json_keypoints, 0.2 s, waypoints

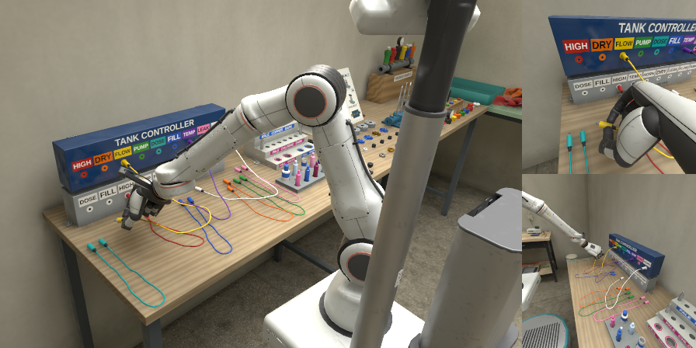R 670 296 61, 25 46 -85, 87 -50 -2, 0, tips 25 52 154, 26 80 156, 9 61 92, -14 58 82, -30 58 74. Base. Camera -294 652 746, 66 -60 -46, -65 -76 6
{"arm": {"points": [639.9, 240.4, 163.8, 660.9, 300.6, 61.6, 678.2, 290.7, 61.3], "thumb": [24.9, 51.6, 153.7], "index": [25.9, 80.1, 155.7], "middle": [9.5, 61.3, 91.8], "ring": [-14.0, 58.0, 82.2], "little": [-30.3, 58.0, 74.3]}, "base": [0.0, 0.0, 0.000]}

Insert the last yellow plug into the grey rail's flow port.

{"arm": {"points": [611.4, 221.0, 189.8, 635.6, 280.9, 88.2, 652.1, 269.7, 87.4], "thumb": [25.9, 58.0, 150.7], "index": [27.0, 74.2, 152.8], "middle": [9.5, 62.9, 89.6], "ring": [-14.3, 59.5, 79.9], "little": [-30.3, 59.0, 72.3]}, "base": [0.2, 0.0, 0.000]}
